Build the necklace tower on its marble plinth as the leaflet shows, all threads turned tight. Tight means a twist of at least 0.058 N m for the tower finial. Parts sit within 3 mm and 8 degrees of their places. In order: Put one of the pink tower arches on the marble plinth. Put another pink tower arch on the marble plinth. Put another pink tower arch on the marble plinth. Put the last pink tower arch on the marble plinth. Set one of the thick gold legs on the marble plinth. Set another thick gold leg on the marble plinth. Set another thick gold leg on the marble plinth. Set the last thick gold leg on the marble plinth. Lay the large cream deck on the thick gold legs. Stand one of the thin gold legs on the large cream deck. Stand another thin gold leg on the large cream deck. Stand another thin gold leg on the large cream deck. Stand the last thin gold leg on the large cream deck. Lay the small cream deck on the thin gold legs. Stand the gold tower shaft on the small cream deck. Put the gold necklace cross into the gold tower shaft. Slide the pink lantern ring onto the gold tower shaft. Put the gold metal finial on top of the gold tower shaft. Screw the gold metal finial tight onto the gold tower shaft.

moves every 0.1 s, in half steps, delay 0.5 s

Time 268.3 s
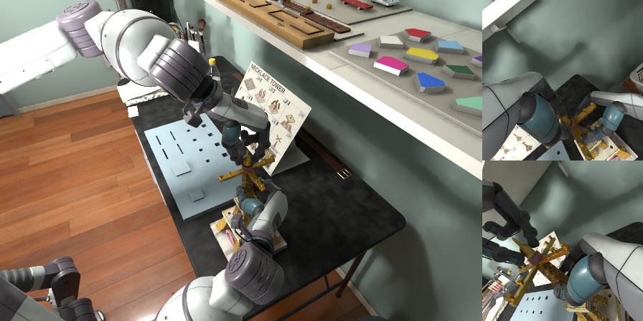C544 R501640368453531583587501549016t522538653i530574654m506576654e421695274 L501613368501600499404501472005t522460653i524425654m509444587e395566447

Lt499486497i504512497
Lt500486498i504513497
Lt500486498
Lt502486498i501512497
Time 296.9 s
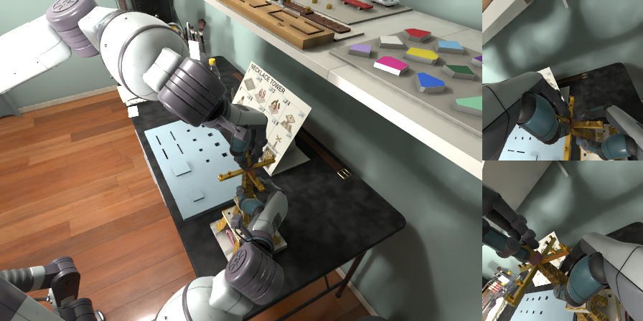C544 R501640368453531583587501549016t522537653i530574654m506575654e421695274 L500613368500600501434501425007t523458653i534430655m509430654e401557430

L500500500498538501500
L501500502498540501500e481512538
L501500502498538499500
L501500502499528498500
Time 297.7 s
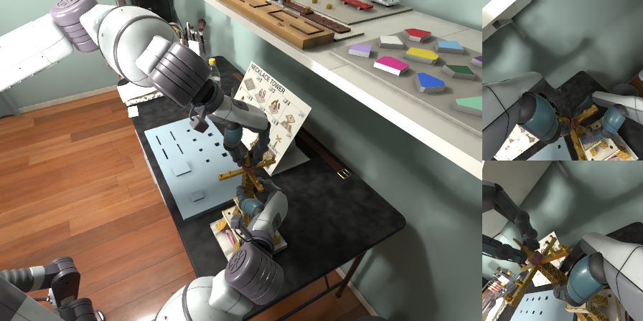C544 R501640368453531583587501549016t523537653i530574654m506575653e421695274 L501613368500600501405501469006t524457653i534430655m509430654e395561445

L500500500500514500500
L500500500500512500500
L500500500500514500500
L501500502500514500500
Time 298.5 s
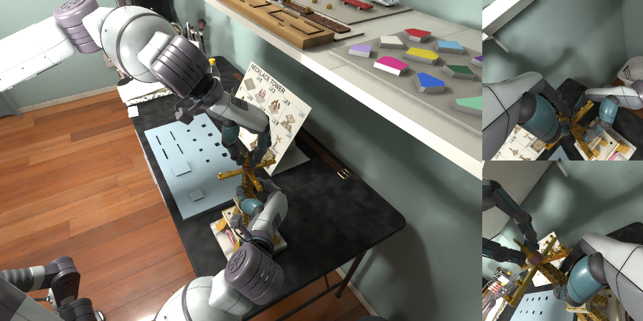C544 R501640368453531583587501549016t522537653i530574654m506575653e421695274 L500613368501600500401501488006t524457653i534430655m509430654e393564449

hold
hold
hold
Rt500520494i499489496m500493498 Lt495487496i498508497m500504498
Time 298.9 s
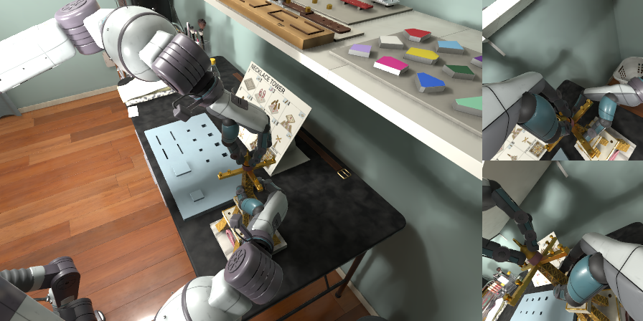C544 R501640368453531583587501549016t522537653i530574654m506575653e421695274 L500613368501600500400501491006t524457653i534430655m509430654e393565450

Rt500507498i500496499m500498499 Lt498496499i499503499m500502499
Rt500499500i501500500m500501500 Lt500501500i500499500m500499500
Ri500501500
Ri500501500m500501500 Lm500499500
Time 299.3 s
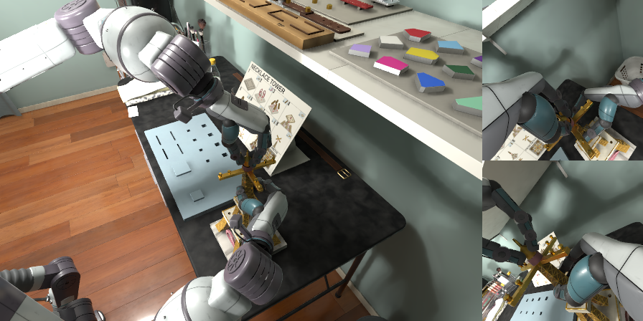C544 R501640368453531583587501549016t522537653i530574654m506575654e421695274 L500613368501600500400501490006t524457653i534430655m509430654e393565449

Rt500500499i500501500m500501500 Lt499500500i500499500m500499500
Rt500498500i500503500m500503500 Lt499502500i500497500m500497500
Rt500494500i500509500m500507500 Lt498507500i500491500m500491500
Rt499491500i500512500m500510500 Lt498511500i499487499m500486500
Rt499490500i500512500m500511500 Lt498510499
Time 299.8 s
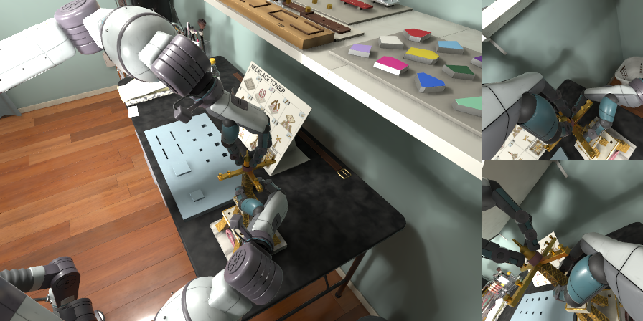C544 R501640368453531583587501549020t522535654i530575655m506576654e421695274 L500613368501600501400501491010t525459653i534428655m509429654e393565450

Rt499494500m500508501 Lt499505500m500494500
Rt500498500 Lt499501500
Rm500502500
hold
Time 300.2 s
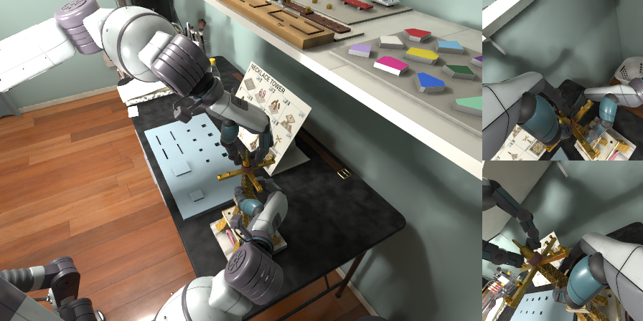C544 R501640368453531583587501549030t522531653i530582655m506582654e421695274 L500613368501600501400501491021t523464653i534422655m509423654e393565450

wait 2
R506496490 L500486500
R515492477 L500468500
R521486463 L496444501500498500500
R525484454 L491434505500496500500e489460497
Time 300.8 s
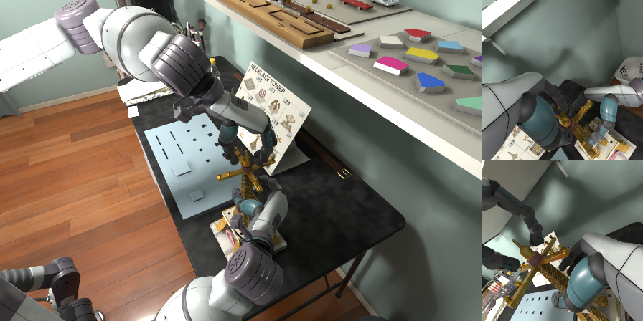C544 R501640368453531583587501549047t521524653i530591655m506592654e421695274 L500613368501600501400501491036t522470653i534414654m509414654e393565450

R529480447 L474438517500492500500
R530480444 L454454531500486500500
R532478444 L441472541500480500500
R531480446e524478481 L438480546500478500500e459474538
R532480448e523478485 L448488537501482502500e465476530
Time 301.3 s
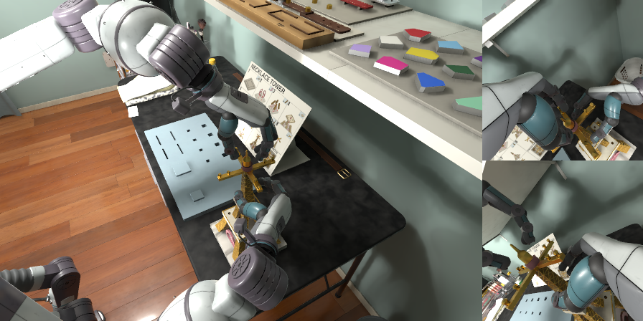C544 R503639364453531583587501549047t521524653i530591655m506592654e422693272 L500607368501600500400501490036t522470653i534414654m509414654e392563449

R526482451 L463492524501488502500
R524484458 L482498511501494502500
R518490468 L495500503
R512494482
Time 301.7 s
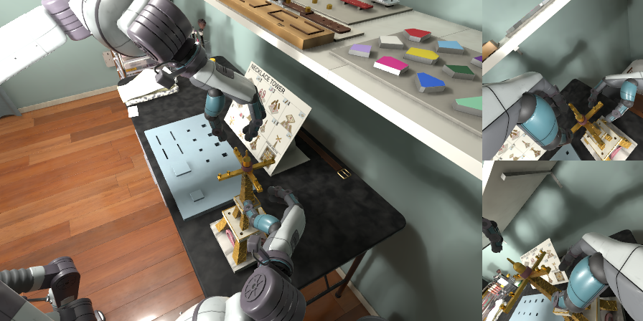C544 R509635353453530583587501549047t521524653i530591655m506592654e426689267 L492597374501600500402501481036t522470653i534414654m509414654e386556454

hold
hold
hold
hold
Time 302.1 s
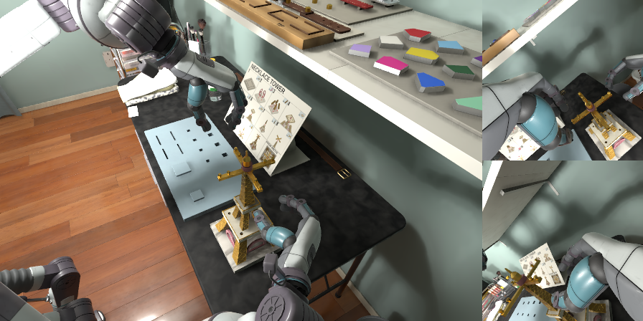C544 R515631343453531583587501549047t521524653i530591655m506592654e430685264 L484595379501600500404501472036t522470653i534414654m509414654e381553459

hold
hold
hold
hold
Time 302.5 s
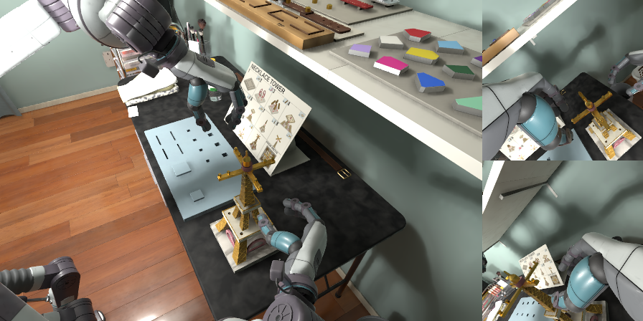C544 R516630341453531583587501549047t521524653i530591655m506592654e431684263 L484595379501600501404501472036t522470653i534414654m509414654e381553459

hold
hold
hold
hold
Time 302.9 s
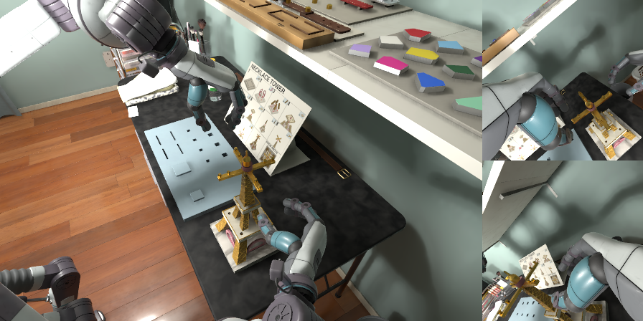C544 R516630341453531583587501549047t521524653i530591655m506592654e431684263 L484595379501600501404501472036t522470653i534414654m509414654e381553459

hold
hold
hold
hold
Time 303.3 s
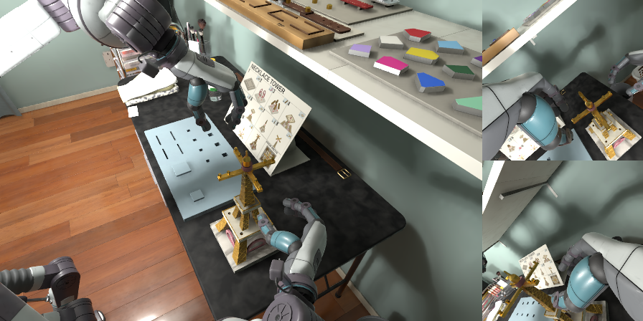C544 R516630341453531583587501549047t521524653i530591655m506592654e431684263 L484595379501600501404501472036t522470653i534414654m509414654e381553459

done
